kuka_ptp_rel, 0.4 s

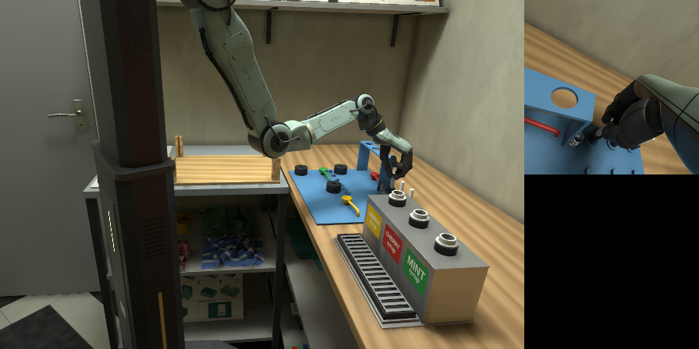R joints 3 20 87 -27 -76 43, 702 -107 97, 5 -4 -100, 69 -72 6, 2, tips 20 46 149, 30 68 150, 9 66 150, -13 48 76. Torso joints 771. Base. Camera -309 -800 533, 53 77 -37, 83 -56 3

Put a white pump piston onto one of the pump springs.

PTP_REL {A1 1.13, A2 0.33, A3 9.11, A4 0.70, A5 -7.64, A6 -5.44}
GRIP(0.0)
SET_thumb({thumb_x -0.1, thumb_y 0.0, thumb_z -1.1})
SET_ring({ring_x 0.0, ring_y 1.1, ring_z -3.8})
